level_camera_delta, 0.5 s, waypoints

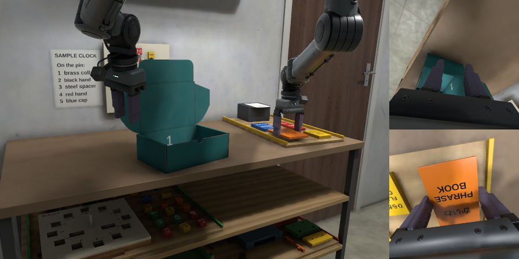R 357 275 1162, 0 100 0, -91 0 -41, 89. L -168 148 774, -2 97 25, -82 -16 55, 40. Base. Camera 314, 0 23 97, 100 -1 0

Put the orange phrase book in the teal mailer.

R458429474500456499494 L500500500 B500500500
